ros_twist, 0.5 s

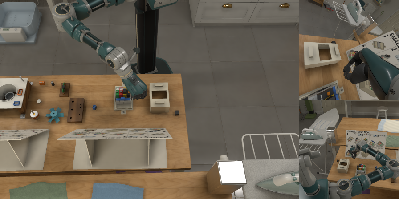R 525 -300 134, 0 0 -100, 89 46 0, 7, tips 15 32 124, 16 63 125, 6 44 67, -10 40 59, -21 39 54. Base. Camera 1096 -512 1172, -44 21 -87, 38 92 2

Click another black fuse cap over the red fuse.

twist: {linear: {x: -0.120, y: -0.096, z: -0.013}, angular: {x: 0.00, y: 0.00, z: -1.27}}
gripper: {position: 0.000}
thumb: {thumb_x: 0.000, thumb_y: 0.000, thumb_z: 0.000}
index: {index_x: 0.000, index_y: 0.000, index_z: 0.000}
middle: {middle_x: 0.000, middle_y: 0.002, middle_z: -0.006}
ring: {ring_x: -0.002, ring_y: 0.003, ring_z: -0.003}
little: {little_x: -0.001, little_y: 0.002, little_z: -0.004}
cmd_vel: {linear: {x: 0.000, y: 0.000}, angular: {z: 0.000}}
